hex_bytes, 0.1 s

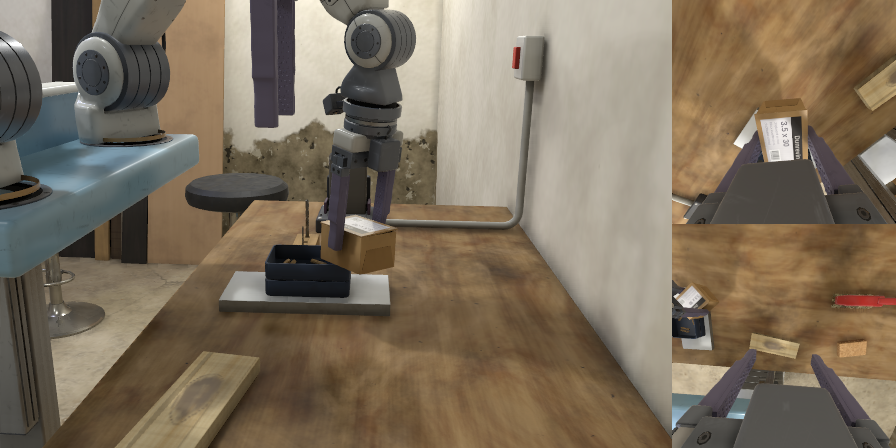R -50 52 553, 0 100 0, -8 0 -100, 80. L 29 239 805, -9 99 11, -78 0 -62, 59. Camera 367, 0 27 96, 100 -1 0

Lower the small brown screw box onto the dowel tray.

8008008008008008000007807EB8097DE7FC7304C8
